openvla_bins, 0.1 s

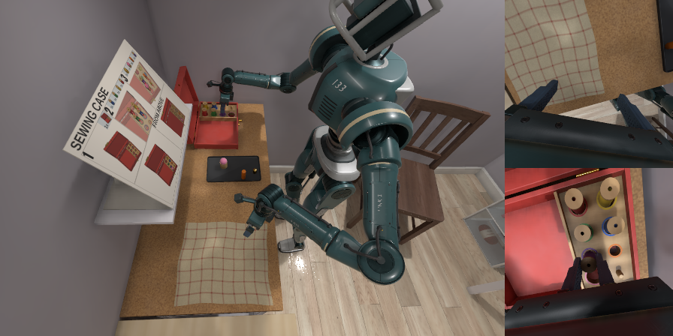R -167 -329 1301, -23 57 79, -4 -82 58, 25. L 7 187 843, -22 50 84, 45 -71 54, 110. Base. Camera 949, 7 -58 -81

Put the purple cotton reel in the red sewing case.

128 129 130 128 128 128 0 128 128 128 128 128 128 255 128 128 128
